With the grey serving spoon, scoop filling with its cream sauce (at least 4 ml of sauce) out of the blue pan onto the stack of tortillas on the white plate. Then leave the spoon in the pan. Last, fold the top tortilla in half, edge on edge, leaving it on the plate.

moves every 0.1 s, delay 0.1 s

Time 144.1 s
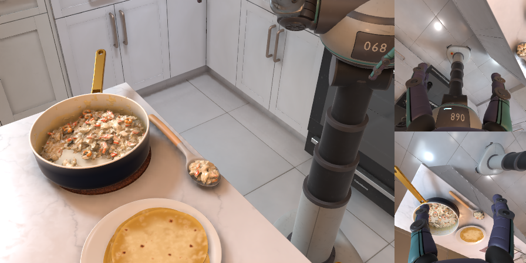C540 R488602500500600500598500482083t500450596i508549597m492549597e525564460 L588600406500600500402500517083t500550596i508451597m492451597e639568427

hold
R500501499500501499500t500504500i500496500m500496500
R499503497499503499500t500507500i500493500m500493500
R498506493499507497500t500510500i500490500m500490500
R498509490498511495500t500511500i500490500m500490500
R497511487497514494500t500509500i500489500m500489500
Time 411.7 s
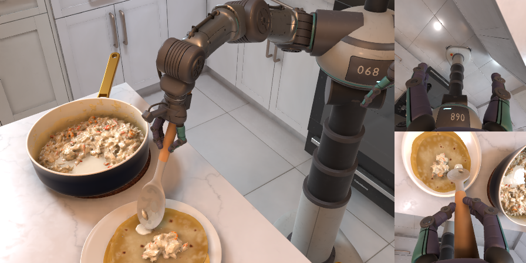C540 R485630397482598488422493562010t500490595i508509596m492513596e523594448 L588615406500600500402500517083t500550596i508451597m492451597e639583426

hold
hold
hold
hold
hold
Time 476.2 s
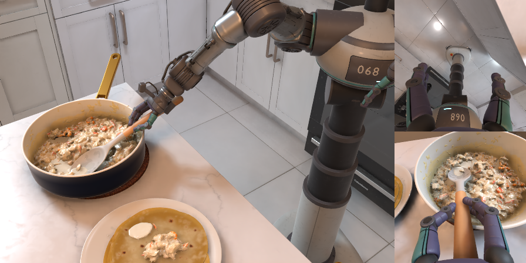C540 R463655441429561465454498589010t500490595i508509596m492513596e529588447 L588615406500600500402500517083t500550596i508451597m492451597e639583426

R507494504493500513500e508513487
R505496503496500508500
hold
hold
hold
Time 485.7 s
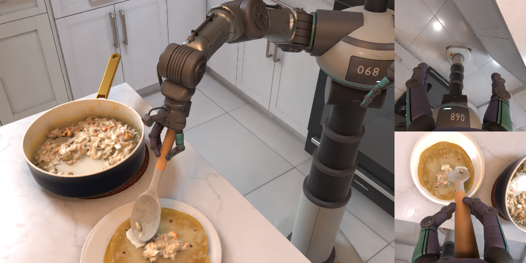C540 R484632393479595479422496562009t500490595i508508596m492513596e522593449 L588615406500600500402500517083t500550596i508451597m492451597e639583426

hold
hold
hold
hold
hold
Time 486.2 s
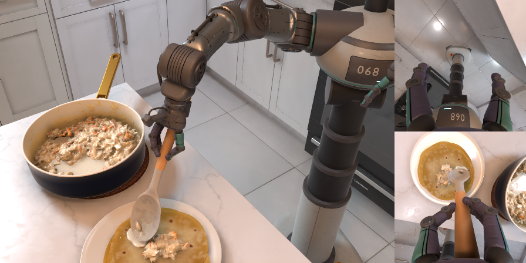C540 R484632393479595479422496562009t500490595i508508596m492513596e522593449 L588615406500600500402500517083t500550596i508451597m492451597e639583426

hold
hold
hold
hold
hold
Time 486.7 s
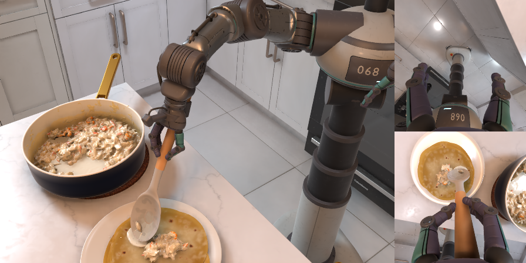C540 R484632393479595479422496562009t500490595i508508596m492513596e522593449 L588615406500600500402500517083t500550596i508451597m492451597e639583426

hold
hold
hold
R502500502498500501500
R504500506496500503500
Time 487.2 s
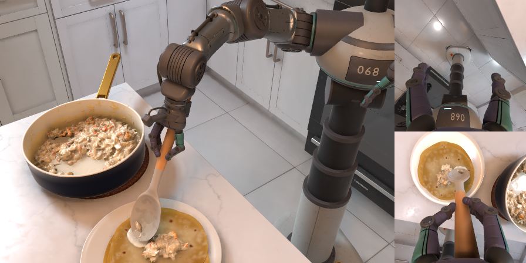C540 R484632393479595479422496562009t500490595i508508596m492513596e522593449 L588615406500600500402500517083t500550596i508451597m492451597e639583426

R507501511493500506500
R510503515490500508500
R513504518488500509500t500524484i500483490e506470531
R514505519487500510500e513472525
R514505520486500511500
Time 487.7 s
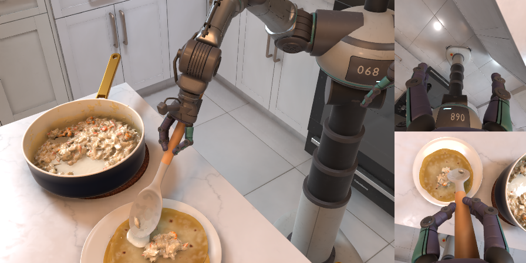C540 R488633398467588465422496563009t500490595i508508596m492513596e522579462 L588615406500600500402500517083t500550596i508451597m492451597e639583426

R514505521486501510500
R512505522487501509500
R510504523488502509500
R506502524488503509500
R501500524488503510500
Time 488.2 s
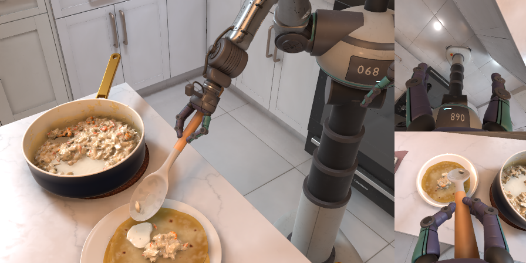C540 R494635410452569446424497565009t500490595i508508596m492513596e547569459 L588615407500600500402500517083t500550596i508451597m492451597e639583426

R490500527490503509500
R479500529493503506500
R470501531496503503500
R464501533498503502500
R461500533499504502500
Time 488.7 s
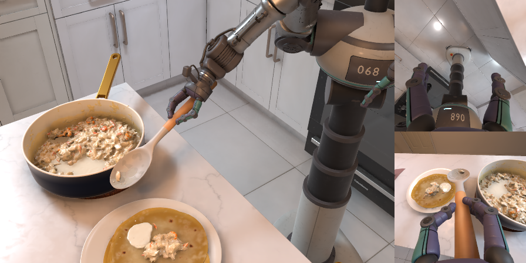C540 R486636425440553440429499570009t500490595i508508596m492513596e550573452 L588615406500600500402500517083t500550596i508451597m492451597e639583426

R461500532499504501500
R462504530499504501500
R463510527499504501500e465513509
R465519521499505501500
R468526516499505501500
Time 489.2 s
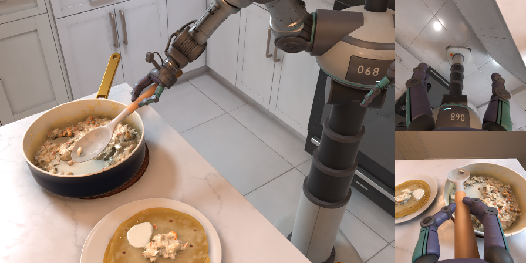C540 R464638442435550443434499575009t500490595i508508596m492513596e530575460 L588615407500600500402500517083t500550596i508451597m492451597e639583426

R475531512499504501500
R482532507499503501500
R490528504
R496522502
R499514500
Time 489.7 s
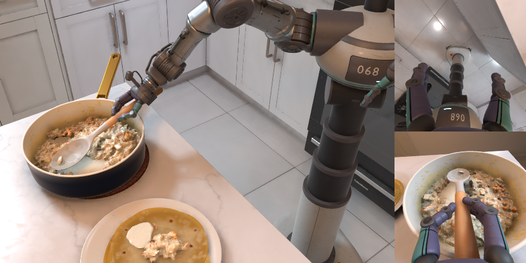C540 R452654447430549447439499579009t500490595i508508596m492513596e515589460 L588615406500600500402500517083t500550596i508451597m492451597e639583426

R500507500
hold
R501501500
hold
hold
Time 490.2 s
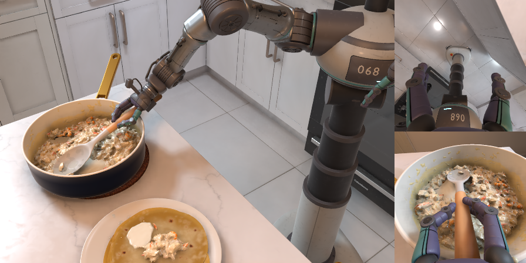C540 R451658447430548447439499579009t500490595i508508596m492513596e513592460 L588615406500600500402500517083t500550596i508451597m492451597e639583426

hold
hold
hold
hold
hold
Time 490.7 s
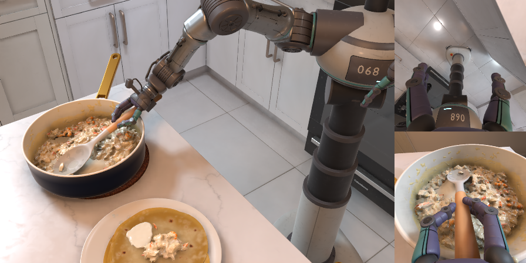C540 R451658447430549447439499579009t500490595i508508596m492513596e513592460 L588615407500600500402500517083t500550596i508451597m492451597e639583426

hold
hold
hold
hold
R500500500
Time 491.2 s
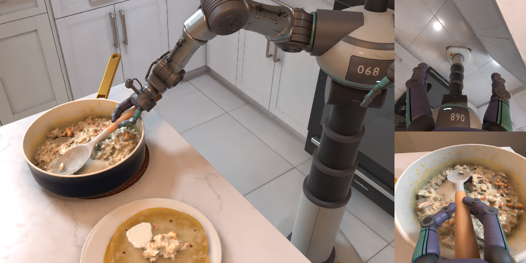C540 R451658447430549447439499579009t500490595i508508596m492513596e513592460 L588615407500600500402500517083t500550596i508451597m492451597e639583426

hold
hold
hold
R500500500
hold
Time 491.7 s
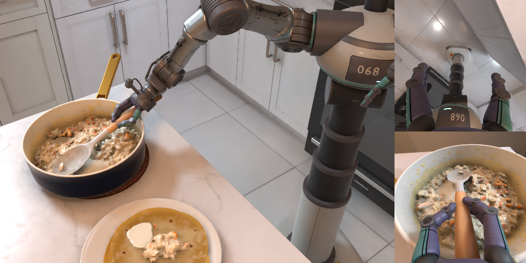C540 R451658447430549447439499579009t500490595i508508596m492513596e513592460 L588615407500600500402500517083t500550596i508451597m492451597e639583426

hold
hold
hold
Rt500514493i500490495m500485493
Rt500501500i500499500m500498500
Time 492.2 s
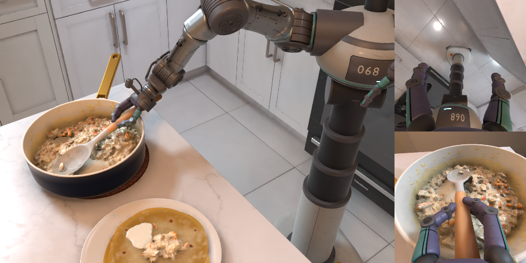C540 R451658447430549447439499579009t500490595i508508596m492513596e513592460 L588615407500600500402500517083t500550596i508451597m492451597e639583426

Rt500499500i500501500m500501500
hold
Rt500500499i500501500
Rt500499500i500502500m500500499
Rt500496500i500505500m500504500
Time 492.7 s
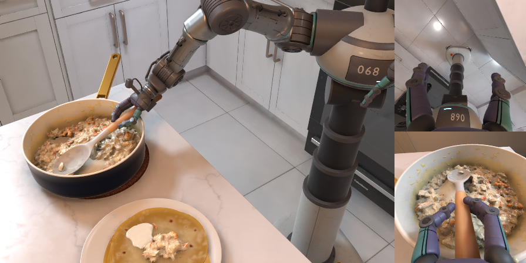C540 R451658447430549447439499579013t500488596i508510596m492516596e513592460 L588615406500600500402500517083t500550596i508451597m492451597e639583426

Rt500490500i500512500m500509500
Rt500487500i500515500m500512500
Rt500488500i500513500m500511500
Rm500506500
Rm500502500
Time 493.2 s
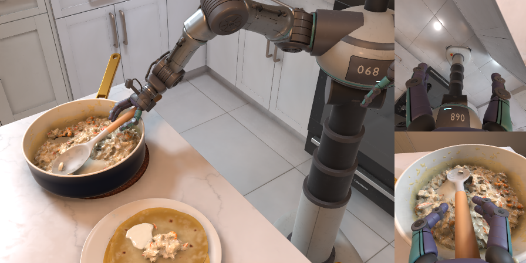C540 R451658447430549447439499579038t500476596i508523596m492526596e513592460 L588615406500600500402500517083t500550596i508451597m492451597e639583426

Rm500499500
hold
hold
hold
hold
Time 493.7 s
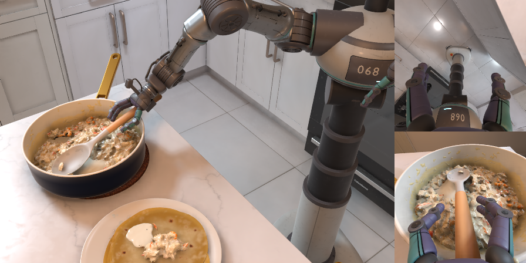C540 R451658447430549447439499579044t500472596i508527596m492527596e513592460 L588615406500600500402500517083t500550596i508451597m492451597e639583426

hold
R501496501
R501490500
R502482498501499500500
R503476496501498499500
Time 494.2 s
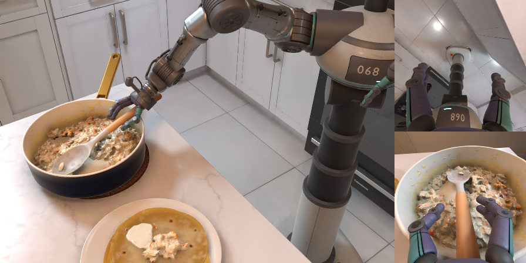C540 R451656447430549447439499579044t500472596i508527596m492527596e514591460 L588615406500600500402500517083t500550596i508451597m492451597e639583426

R506475490502495498500
R510477483505492497500
R513481476507489496500
R516485472507487495500e514487500
R517487470508486495500e513490499
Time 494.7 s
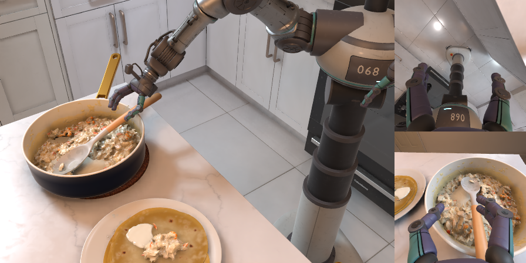C540 R456644440439556443430496571044t500472596i508527596m492527596e521580462 L588615406500600500402500517083t500550596i508451597m492451597e639583426

R518489470509485495500e512492497
R519493470509486497500
R520498469510486498500
R522504468511486500500
R524507468511486501500
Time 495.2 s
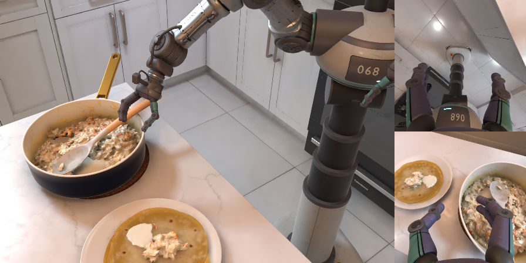C540 R466640423459569440413491549044t500472596i508527596m492527596e528577458 L588615407500600500402500517083t500550596i508451597m492451597e639583426

R524508468511486501500
R522508469511487501500e523519468
R515506479507492501500e523521470
R507502491503497501500
hold
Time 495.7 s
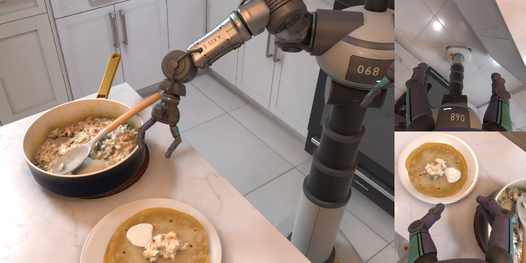C540 R478644408471579447405482526044t500472596i508527596m492527596e539585444 L588615406500600500402500517083t500550596i508451597m492451597e639583426

hold
R500500501
hold
hold
hold
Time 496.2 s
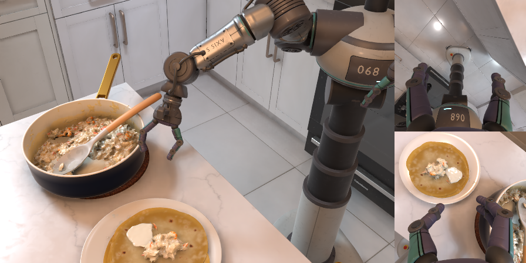C540 R479644407471580447405481525044t500472596i508527596m492527596e539586443 L588615406500600500402500517083t500550596i508451597m492451597e639583426

hold
R500503500e499504500 L500503500e500503500
R500510500e499511500 L500510500e500510500
R500518500e499518500 L500518500e500518500
R500523500e499522500 L500523500e501522499
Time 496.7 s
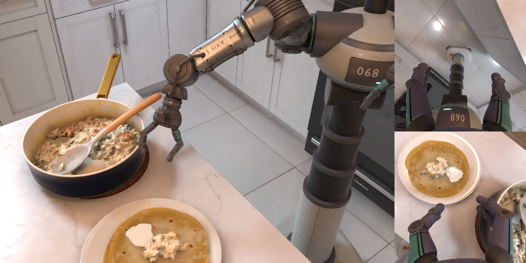C540 R478646407471580447405482525044t500472596i508527596m492527596e539588443 L588617406500600500402500517083t500550596i508451597m492451597e639585426

R500525501e499523499 L500525500e501522499
R500522501e499522499 L500522501e501521499
R500517500e500519500 L501518501e500519500
R501511500e502515501 L501511500e499516502
hold
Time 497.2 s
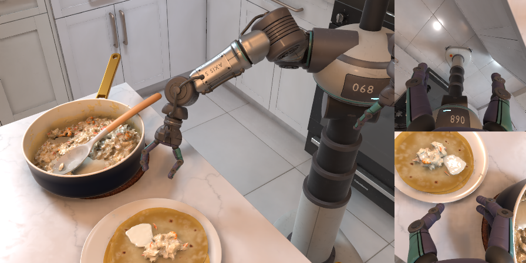C540 R478658407471580447405482525044t500472596i508527596m492527596e539599443 L588630407500600500402500518083t500550596i508451597m492451597e640597426

hold
hold
hold
hold
hold
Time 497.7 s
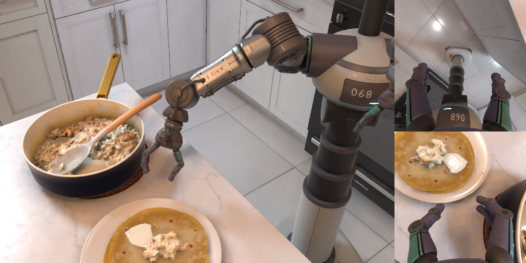C540 R479659407471580447405481525044t500472596i508527596m492527596e540601443 L588631406500600500402500517083t500550596i508451597m492451597e639599426

hold
hold
hold
hold
hold
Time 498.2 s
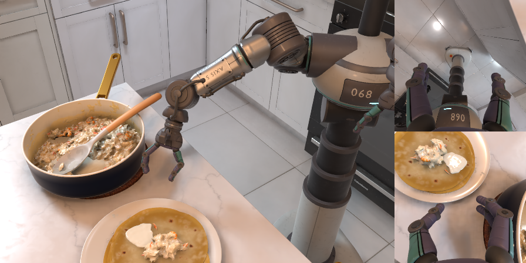C540 R479659407471580447405482525044t500472596i508527596m492527596e540601443 L588631406500600500402500517083t500550596i508451597m492451597e639599426

hold
hold
hold
R500499499500499501500
R499499496499497503500
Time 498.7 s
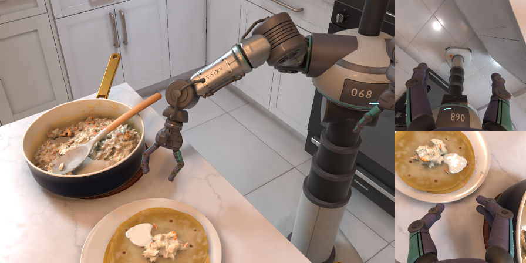C540 R479659407471580447405482525044t500472596i508527596m492527596e540601443 L588631406500600500402500517083t500550596i508451597m492451597e639599426

R499498492499495505500
R499497488499493509500
R499497484498491512500
R499496481498489515500
R500495479499488518500
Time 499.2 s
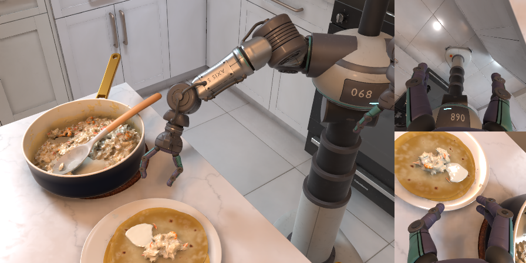C540 R478658402466574442406469515044t500472596i508527596m492527596e540602443 L589631406500600500402500517083t500550596i508451597m492451597e639599426

R501495478500488520500e503503497
R501496477501489521500e501503498
R501496477502490522500e502504497
R503497478505490522500e503505495
R505499480507491522500e504505495
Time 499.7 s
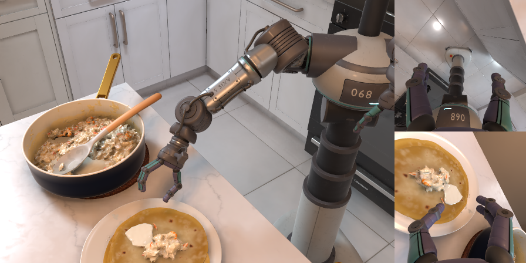C540 R478656389454559434423437496044t500472596i508527596m492527596e541604441 L588631406500600500402500517083t500550596i508451597m492451597e639599426

R507502482509492521500e504506496
R509505485512493519500e503506496
R508506487514497515500e502506496
R503505490512507505500
R499504496508516494500e492505500
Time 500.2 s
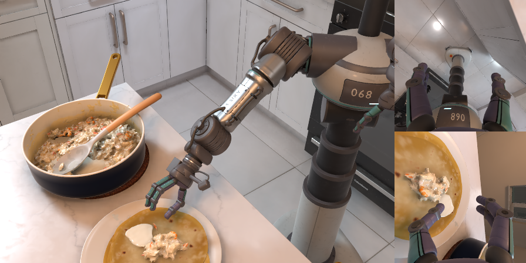C540 R481657380442553438451417474044t500472596i508527596m492527596e543607438 L589631406500600500402500517083t500550596i508451597m492451597e639599426

R501505501506519485500e490505500
R510507502506516479500e490504501
R517506501506512477500e490504502
R521505501506508476500e491504502
R524502500505504477500e492503502
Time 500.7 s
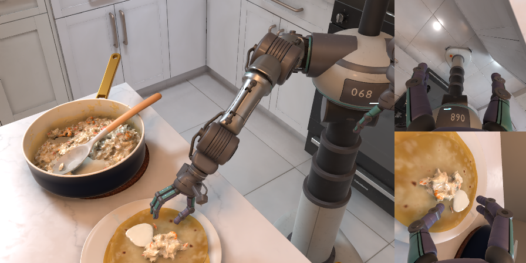C540 R485661379447576463424438480044t500472596i508527596m492527596e538610439 L589631406500600500402500517083t500550596i508451597m492451597e639599426

R525499498503500479500e494502502
R522497498502498482500e495502501
R518496499502498485500
R513497499501498489500
R507498499500499494500
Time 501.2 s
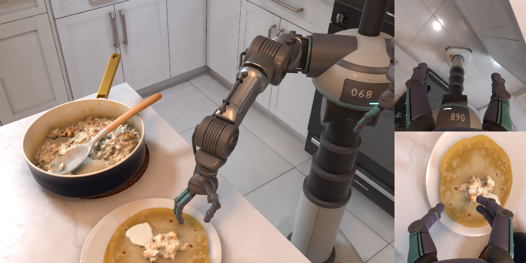C540 R498661379478593469407471478044t500472596i508527596m492527596e534611440 L588631406500600500402500517083t500550596i508451597m492451597e639599426

hold
hold
hold
hold
hold
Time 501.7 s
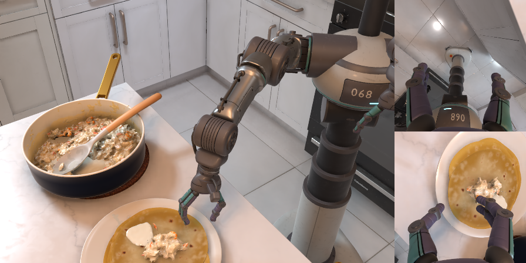C540 R500660379484594469406476477044t500472596i508527596m492527596e534611440 L588631406500600500402500517083t500550596i508451597m492451597e639599426

hold
hold
hold
hold
hold
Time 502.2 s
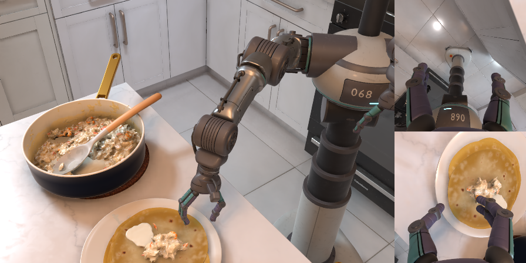C540 R500660379483594469406476477044t500472596i508527596m492527596e534611440 L588631406500600500402500517083t500550596i508451597m492451597e639599426

hold
R500502501500499499500t500503500i500497500m500497500
R500505502500498498500t500508500i500494500m500494500
R499510502500498496500t500501500i500499500m500499500
R498515502500497495500t500504500i500497500m500497500
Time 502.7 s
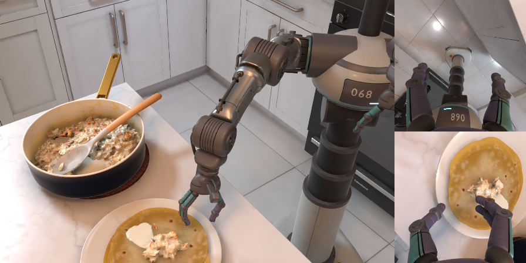C540 R500661379485594469406477476039t500475596i508525596m492525596e533612440 L588631406500600500402500517083t500550596i508451597m492451597e639599426

R498517502500497495500t500499500i500500501m500500501
R498517502499497495500
R499515502499498496500
R500511501500499498500
R500507500m500500499
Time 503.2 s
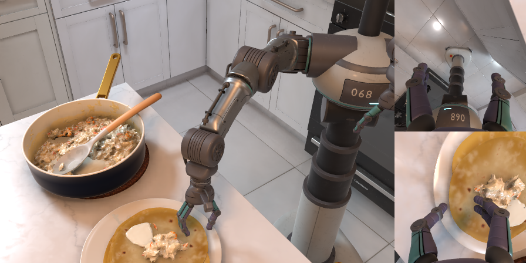C540 R499670380495595468405485471036t500476596i508524597m492524597e529617440 L588631406500600500402500517083t500550596i508451597m492451597e639599426

R500503500i500500499
hold
R500501501
hold
Rt500498500
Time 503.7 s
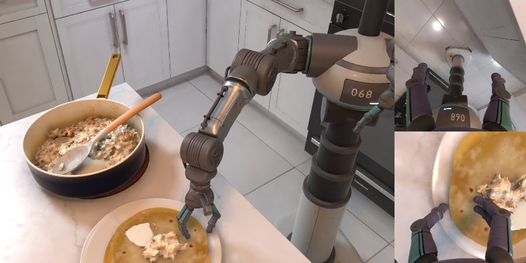C540 R499672380496595468405486471035t500477596i508523596m492524596e528618440 L589631406500600500402500517083t500550596i508451597m492451597e639599426

Rt500498501
Rt500497501
hold
hold
R500501500t500496501
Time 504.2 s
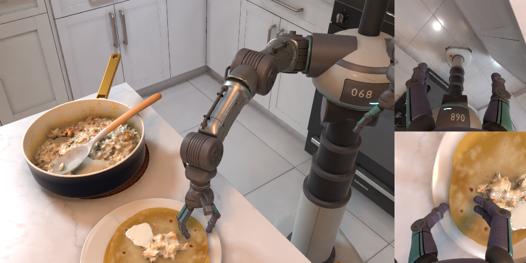C540 R499672380496595468405486471035t500477596i508524596m492524596e528618440 L589631406500600500402500517083t500550596i508451597m492451597e639599426

hold
hold
hold
hold
Rt500495500
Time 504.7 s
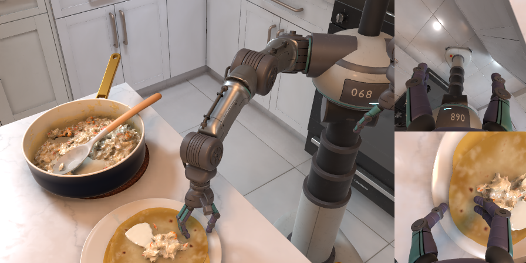C540 R499672380496595468405486471036t500477596i508524596m492524596e528618440 L589631406500600500402500517083t500550596i508451597m492451597e639599426

hold
hold
R500501500500500499500t500495501
R500502500500500497500
R500502500499500495500t500495501
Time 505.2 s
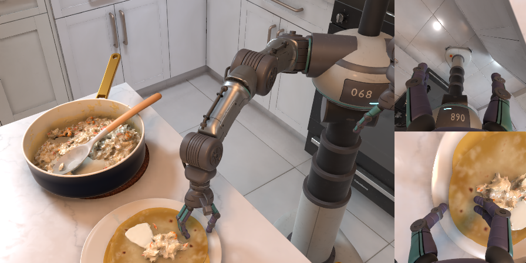C540 R499672380496595468405487471036t500476596i508524596m492524596e528618440 L589631406500600500402500517083t500550596i508451597m492451597e639599426

R500502500499500495500
R500503500500500495500
R501503500500500494500
R501503500499499494500t500494500
R500502500499499496500
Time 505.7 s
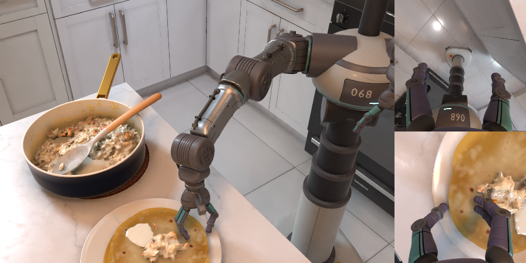C540 R499672380506594467404496471036t500477596i508524596m492524596e525623440 L589631406500600500402500517083t500550596i508451597m492451597e639599426

R500502500500500498500
Rt500493501
hold
hold
hold
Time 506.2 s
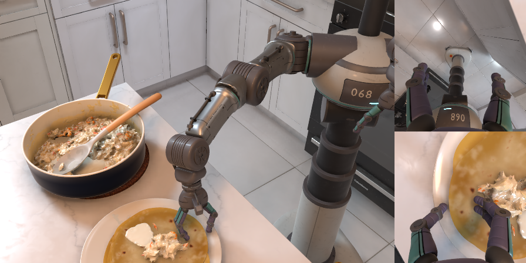C540 R498673380510594466404500471036t500476596i508524596m492524596e524625440 L588631406500600500402500517083t500550596i508451597m492451597e639599426

hold
hold
hold
Rt500492501
hold
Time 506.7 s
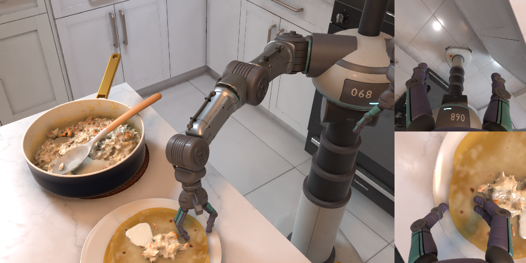C540 R498672380510594466404500471036t500476596i508524596m492524596e524625440 L588631406500600500402500517083t500550596i508451597m492451597e639599426

hold
hold
hold
hold
hold
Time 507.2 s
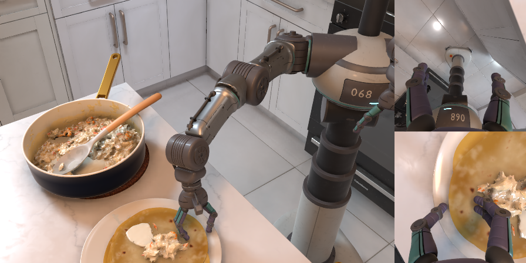C540 R498672380510594466404500471036t500476596i508524596m492524596e524625441 L588631406500600500402500517083t500550596i508451597m492451597e639599426

hold
hold
Rt500491500
hold
hold
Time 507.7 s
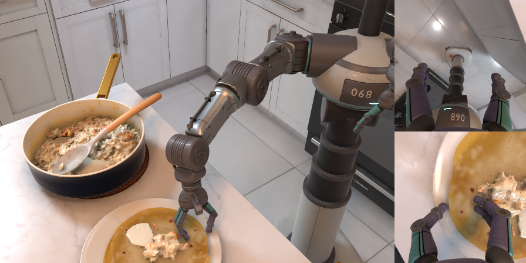C540 R498672380510594466404500471036t500476596i508524596m492524596e524625441 L588631406500600500402500517083t500550596i508451597m492451597e639599426

hold
Rt500492501
Rt500493501
hold
hold
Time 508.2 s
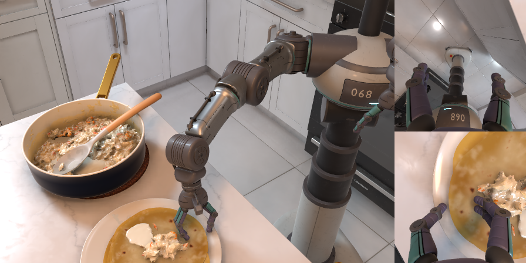C540 R498672380510594466404500471037t500475596i508524596m492524596e524625441 L588631406500600500402500517083t500550596i508451597m492451597e639599426

hold
Rt500493501
hold
hold
hold
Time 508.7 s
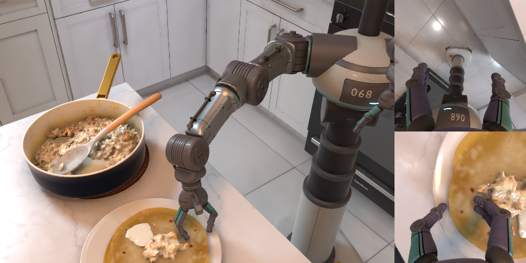C540 R498672380510594466404500471037t500475596i508524596m492524596e524625441 L588631406500600500402500517083t500550596i508451597m492451597e639599426

Rt500494500
hold
hold
Rt500494501
hold
